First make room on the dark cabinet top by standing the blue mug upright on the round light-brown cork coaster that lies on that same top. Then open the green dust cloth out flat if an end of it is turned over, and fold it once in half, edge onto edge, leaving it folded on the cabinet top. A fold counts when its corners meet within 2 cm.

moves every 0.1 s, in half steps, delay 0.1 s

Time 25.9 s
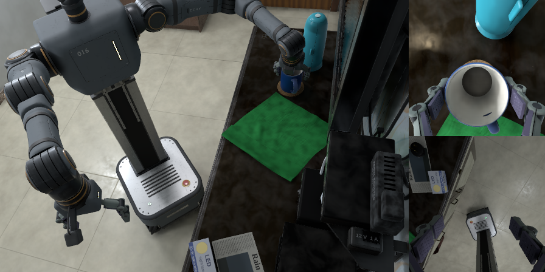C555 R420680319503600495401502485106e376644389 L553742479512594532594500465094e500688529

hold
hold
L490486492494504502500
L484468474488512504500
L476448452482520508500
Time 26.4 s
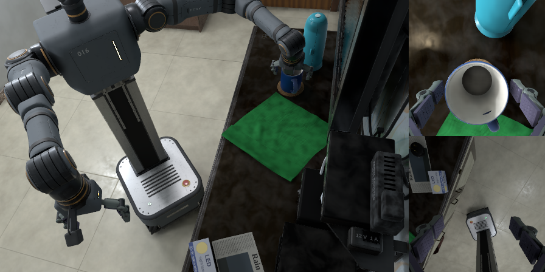C555 R421680319503600495401502485106e376644389 L553741478512594531593500464106e500688529

L470434438476526510500
L468434436476528512500
L472444446478524510500
L480462464484516508500
L488478484492508504500
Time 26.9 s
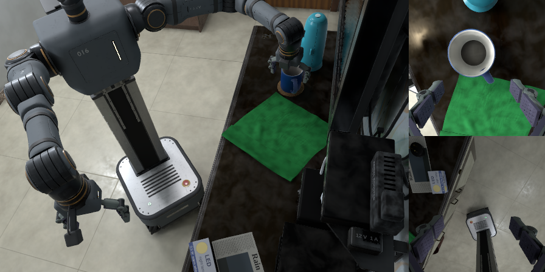C555 R420680319503600495401502485106e376644389 L548729466509599514586499448106e501686527

hold
hold
L496498504
hold
hold
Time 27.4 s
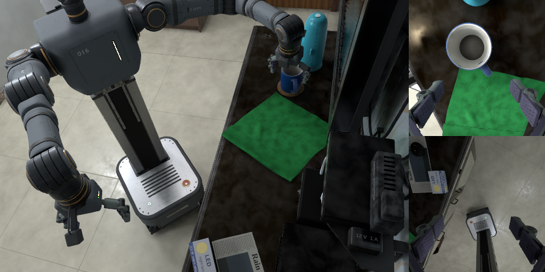C555 R421680319503600495401502485106e376644389 L547728464508599512585500447106e501688526

L484496490500516496460
L472496474500534494460
L458496456502556490460
L450496442502570488460
L446500436502578486460
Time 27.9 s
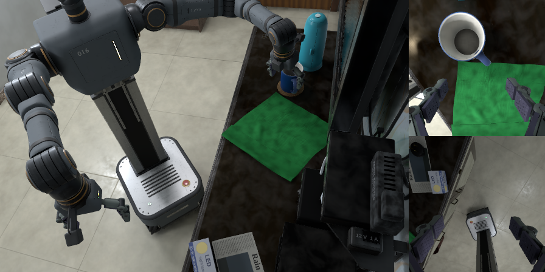C555 R421680319503600495401502485106e376644389 L543728459514599510571497430091e501690525

L444506432502580484460
L444514434502582484460
L444520434502582486460
L446524434502582486467
L446528434502582486500
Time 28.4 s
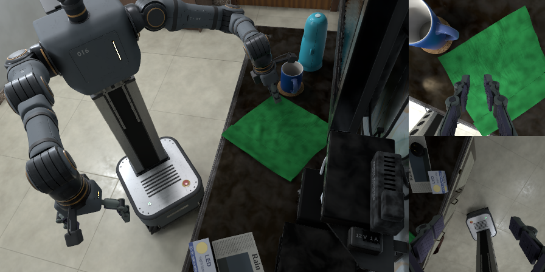C555 R421680319503600495401502485106e376644389 L531731443528596498513494401011e498707518

L448534436500582486500
L448538438500582484500
L450542440502582484500
L452544444502580486500
L458548452502570488500
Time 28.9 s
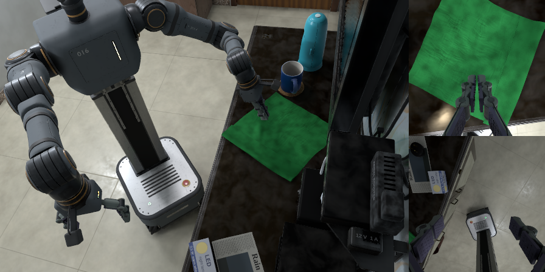C555 R420680319503600495401502485106e376644389 L521740429532593480454497411004e490721513

L468550462500558490500
L478552476500536492500
L488548488500518496500
L492532498
hold
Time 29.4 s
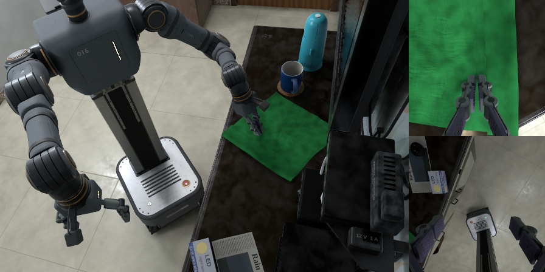C555 R421680319503600495401502485106e376644389 L517750424530591473432500426004e482729513

L496504502
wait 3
L498496502
hold
L502496500
hold
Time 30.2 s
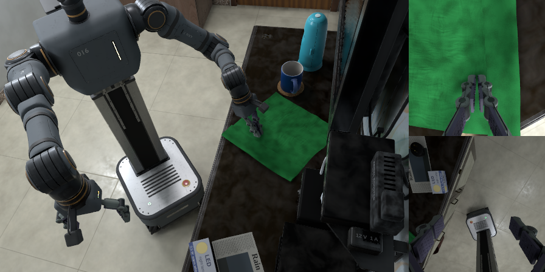C555 R420680319503600495401502485106e376644389 L516751424530591473432500426004e482729513

hold
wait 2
L496504500
L494512500
L496514500
L496512500500500500509
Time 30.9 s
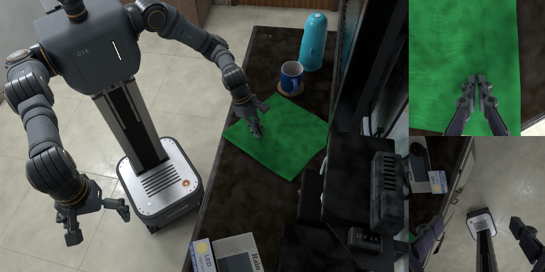C555 R421680319503600495401502485106e376644389 L517752423530591473432500426004e481730512

L494506498498500502500
L490502496496500502523
L488500492
L486500490498500502525
L484502486
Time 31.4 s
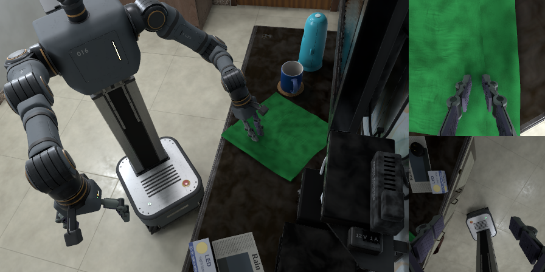C555 R420680319503600495401502485106e376644389 L515753422529591471432499426025e480732512

L484502486500500500524
L484502486
L486504486500500500521
L486504486
L486504484500500500518
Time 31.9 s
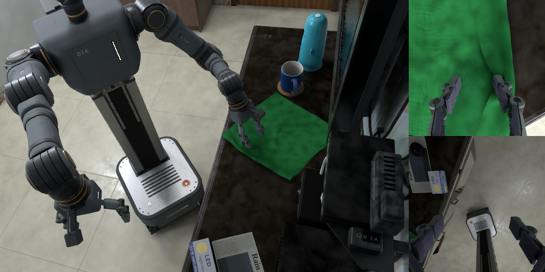C555 R420680319503600495401502485106e376644389 L512754419529591471432498426067e474737505

L488504484
L488506486500500500515
L490506488
L490508488500500500514
L492508488
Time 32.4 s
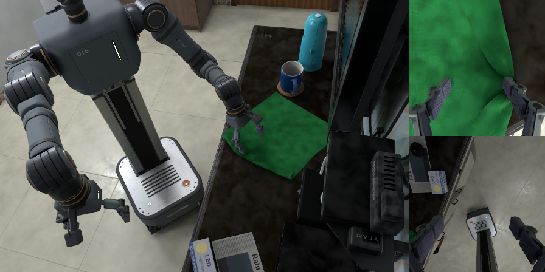C555 R420680319503600495401502485106e376644389 L510756416529591472432498427090e469740501

L492508488500500500511
L494506488
L494506490
L496504494
L496500498
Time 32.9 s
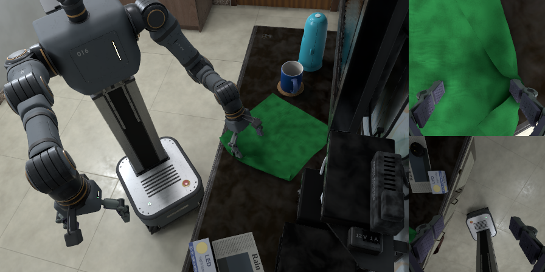C555 R420680319503600495401502485106e376644389 L509757413529592472432499426106e466742497

L498490502500500498500
L498480502
L498466502502500498500
L498462500
L498468500
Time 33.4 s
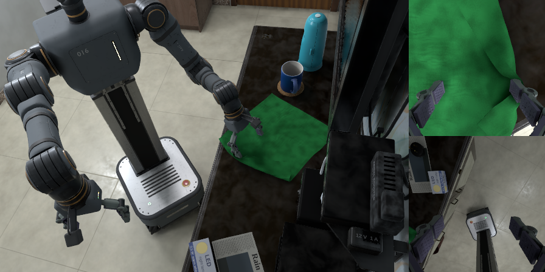C555 R420680319503600495401502485106e376644389 L509755413530591472432500426106e465742495

hold
hold
hold
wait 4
L498500502
hold
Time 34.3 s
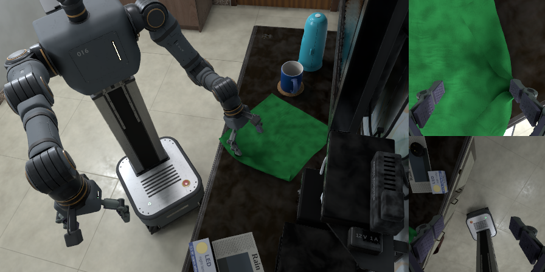C555 R420680319503600495401502485106e376644389 L509752412530591473432500426106e466741493

hold
hold
L494494508498506500460
L488492514498512500460
L484488520500516500460
L482490522500518500500
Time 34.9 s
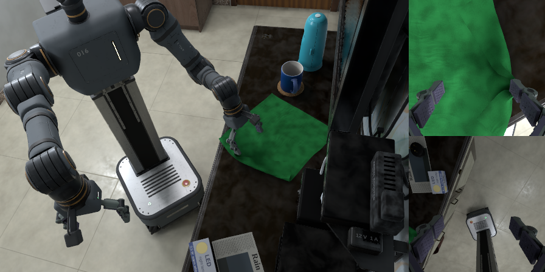C555 R420680319503600495401502485106e376644389 L508751413529591471430500428106e467741495

L484488520500518500460
L484490520500518500460
L482488520500518500460
L482488520500518500460
L482492520500520500462
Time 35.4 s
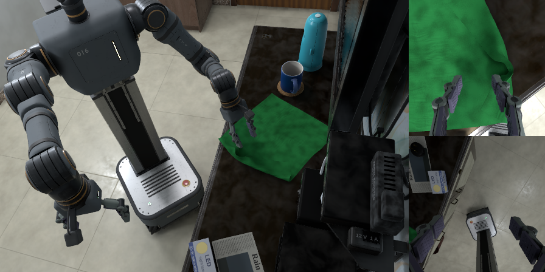C555 R420680319503600495401502485106e376644389 L505749418525591467421500439038e474737506

L484496520500520500500
L486506516
L490514512
L494520506
L496522504
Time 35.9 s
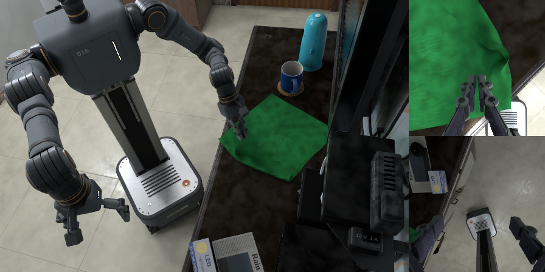C555 R420680319503600495401502485106e376644389 L502750421522591465415500447005e477733512

L498520502
L496516502500500500508
L494508500500500502500
L490502498498500504522
L486502496
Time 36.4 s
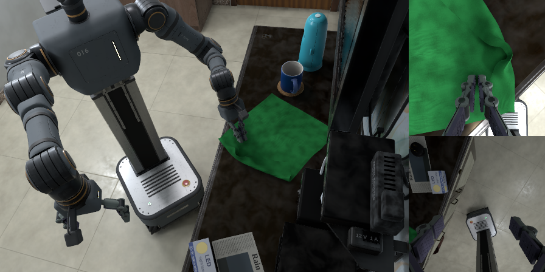C555 R420680319503600495401502485106e376644389 L502754421522591465415500447005e475735514

L484502492500500502532
L482502490
L480502490500500500520
L480502490
L480502490500500500520
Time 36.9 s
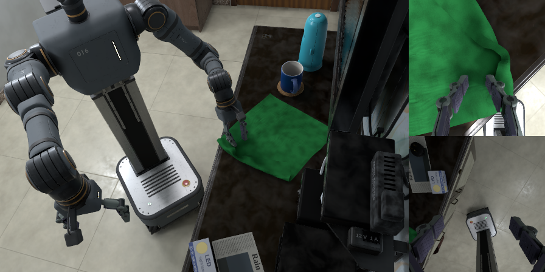C555 R420680319503600495401502485106e376644389 L499754419520591465415499448047e471738510

L482504490
L482504488500500500518
L484506490
L486506488500500500516
L486508490
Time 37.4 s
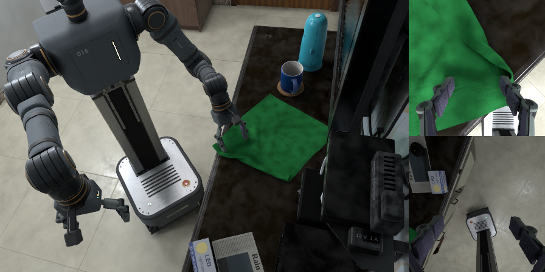C555 R420680319503600495401502485106e376644389 L495755416520591465415499448082e462743504

L488508490500500500514
L488508490
L488508490500500500511
L490508490
L492508492
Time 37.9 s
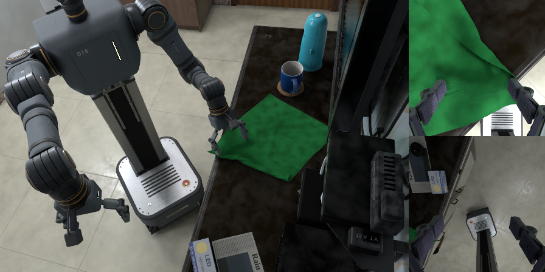C555 R420680319503600495401502485106e376644389 L493757414520591465415499448104e456745500

hold
hold
L496500500500500498500
L496496498502500496500
L488494494502500496500
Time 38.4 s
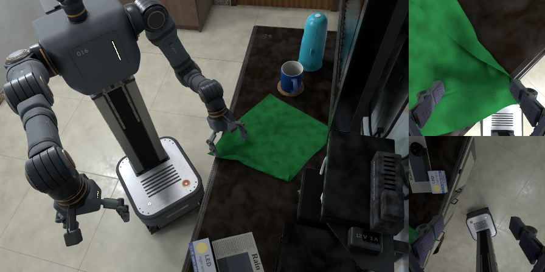C555 R420680319503600495401502485106e376644389 L492758413521591465415500448106e453746498

L482492490
L476494488
L474494488
L482492492500500502500
L490486496498500502500
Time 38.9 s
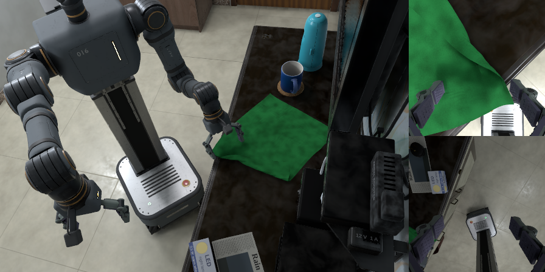C555 R420680319503600495401502485106e376644389 L489757411523591466415502448106e445748492

L496474500
L498466502498500502500
L500472502
L500484502
L498494502
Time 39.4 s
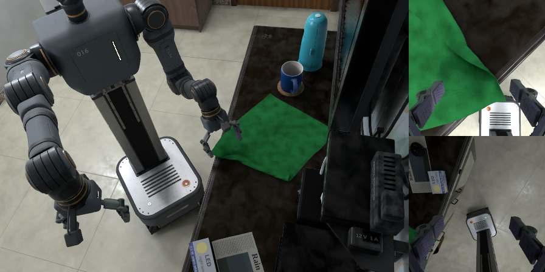C555 R420680319503600495401502485106e376644389 L488752410521591465415500448106e446747489

hold
hold
hold
L518496498500494500460
L538494494502488502460
L556494490504482504460
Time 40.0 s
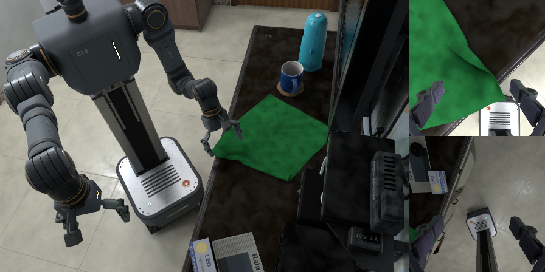C555 R420680319503600495401502485106e376644389 L489752410522591466416500446106e447747489

L562494490504480504460
L564492490502478504460
L562492490502478502460
L562490490502478502460
L562492488504480502460
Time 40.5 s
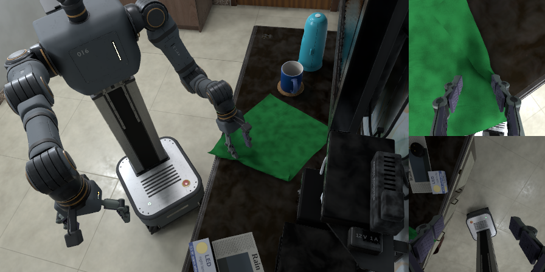C555 R420680319503600495401502485106e376644389 L504751407524593472426499433037e462742485

L562492488504480504470
L562492488502480504500
L562492490502480504500
L562490490502478502500
L560490490504478502500
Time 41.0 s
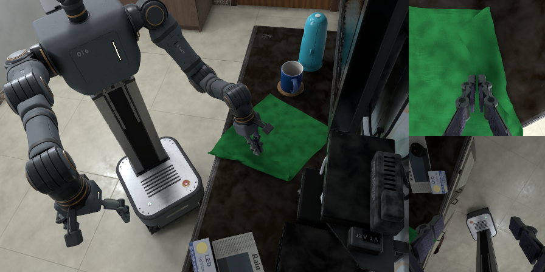C555 R421680319503600495401502485106e376644389 L517749404524595478436499423004e471736479

L560492490504478502500
L560492488504480502500
L560492488502480502500
L560492488502480502500
L558496490502480502500
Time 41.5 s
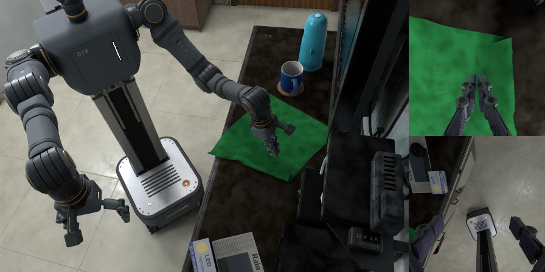C555 R421680319503600495401502485106e376644389 L529748401525596484448500415004e476730473

L544504494502484502500
L526514498
L510522500
L502524500
L498522500
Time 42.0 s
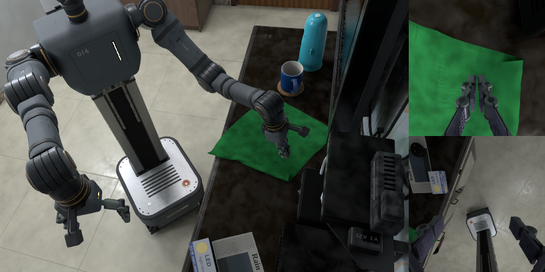C555 R421680319503600495401502485106e376644389 L537751400524596488455500411004e479725469

L498516500500500500509
L496508498498500500500
L494502494496500500523
L490500490
L490502486498500500531
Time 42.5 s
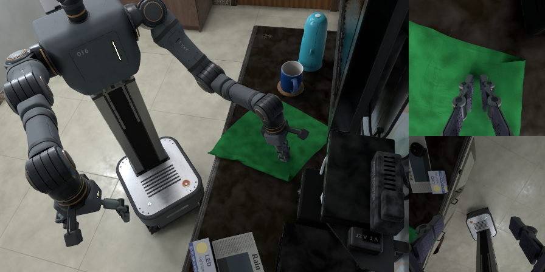C555 R420680319503600495401502485106e376644389 L537753399524596486455499411017e478726469

L490502484
L490502482500500500520
L488504482
L488504482500500500521
L488504482
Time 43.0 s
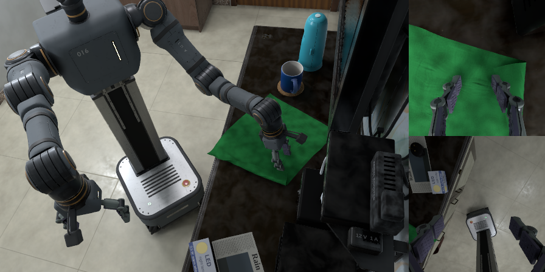C555 R420680319503600495401502485106e376644389 L535754395525596486455499411058e476726467

L490506484500500500518
L492506484
L492506484500500500516
L494506486
L494508486498500500514
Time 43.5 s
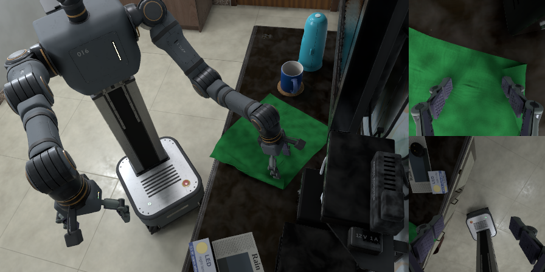C555 R421680319503600495401502485106e376644389 L533756392524596487455499410089e475725463

L494508488
L494508488498500500511
L494508490500500500500
L496506490
L496504494
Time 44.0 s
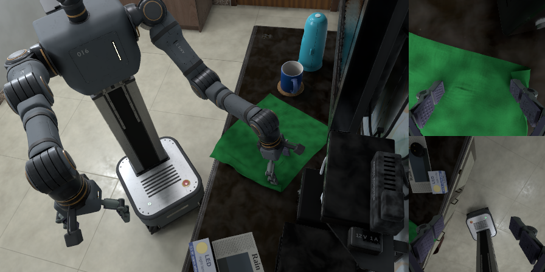C555 R420680319503600495401502485106e376644389 L533758389524596486455499410106e473724461

hold
L498498500502500498500
L498494498504500498500
L492492486504500498500
L484492474
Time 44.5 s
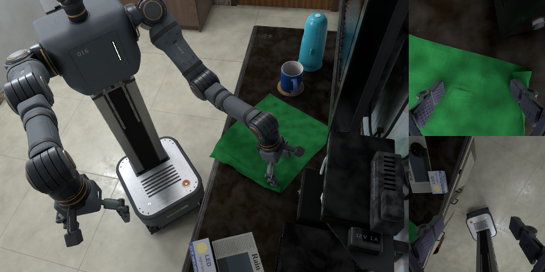C555 R421680319503600495401502485106e376644389 L533758388525596488456501410106e473724460

L476494464
L474494460
L476494458
L478494460
L482492472498500500500
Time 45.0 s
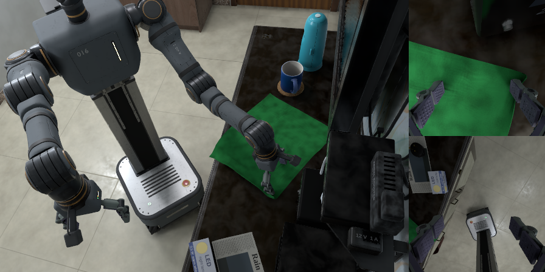C555 R420680319503600495401502485106e376644389 L528757380525596489456502410106e470720453

L490486486496500500500
L496474496
L498466502
L498470504
hold
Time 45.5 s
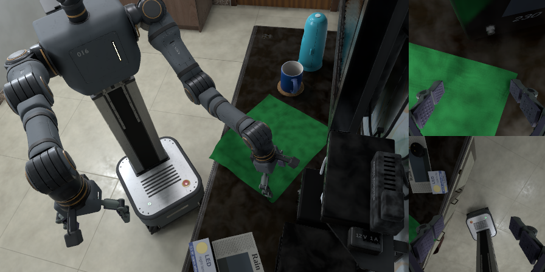C555 R421680319503600495401502485106e376644389 L527753377525596487456500410106e469718451

hold
hold
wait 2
L494476488500492496460
L490456472498480490460
L482440442496468482460
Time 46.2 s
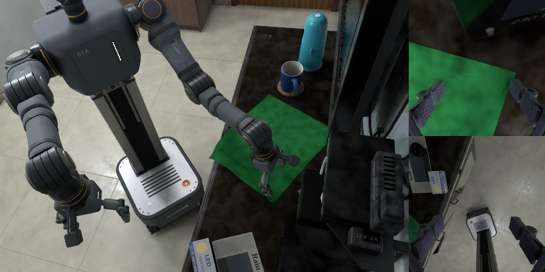C555 R421680319503600495401502485106e376644389 L527750376527596488458500409106e468716448

L476444422496460478460
L474472416496460476460
L476508428498466480460
L482536456498480486460
L490544482498490494471
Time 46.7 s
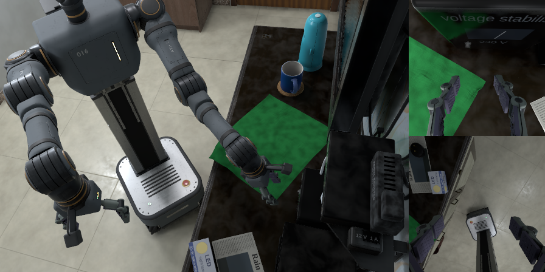C555 R420680319503600495401502485106e376644389 L523745360542591496483503401046e463700436

L496534500498498498500
hold
hold
hold
hold
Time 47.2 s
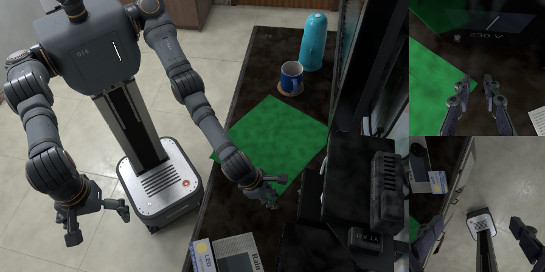C555 R421680319503600495401502485106e376644389 L522751359544590496485503401024e462699435

hold
hold
hold
L496498510
hold
L496496510
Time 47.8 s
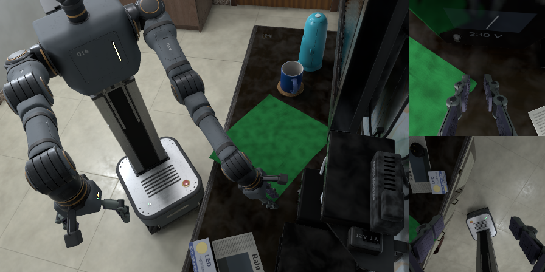C555 R420680319503600495401502485106e376644389 L522751359544590496485503401024e462699435

hold
L498496506
hold
hold
L498498506
L496502508
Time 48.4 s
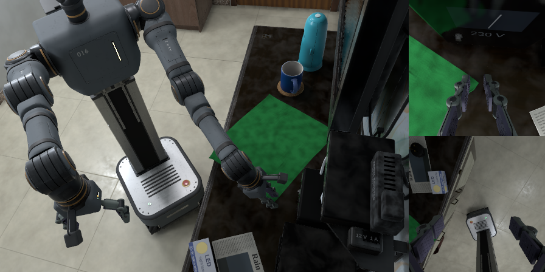C555 R420680319503600495401502485106e376644389 L522751359544590496485503401024e462701436

L494506508
L492508510
L492506508
L492504508
L494504506
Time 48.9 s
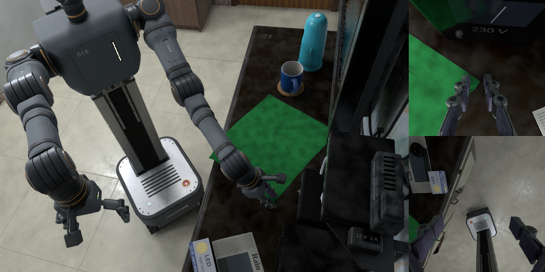C555 R420680319503600495401502485106e376644389 L521752360544590496485503401024e461703436

L496504506
L498504504
L498504504
L498504504
L498498504
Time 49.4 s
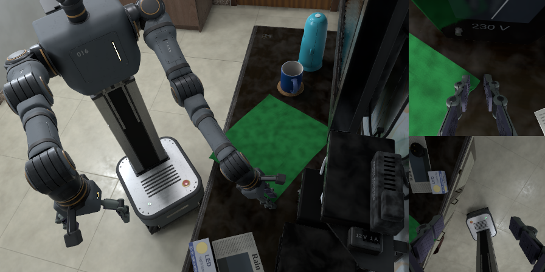C555 R420680319503600495401502485106e376644389 L521753360544590496485503401024e461703437

hold
hold
hold
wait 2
L498498506498500500492
L498498510
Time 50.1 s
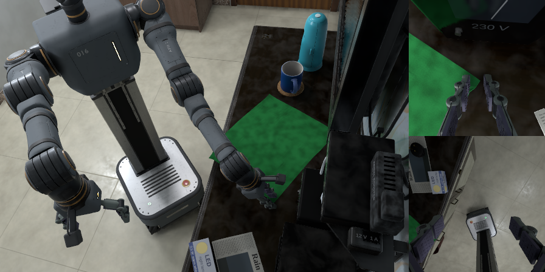C555 R420680319503600495401502485106e376644389 L521753360544590496485503401024e461703436

L498500512500500500485
L500502516
L500502516500500500481
L502502516
L502500514
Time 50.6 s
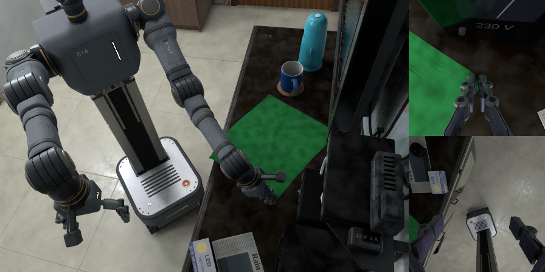C555 R420680319503600495401502485106e376644389 L521754362544590496485503401002e461706438

hold
L500500510
hold
hold
hold
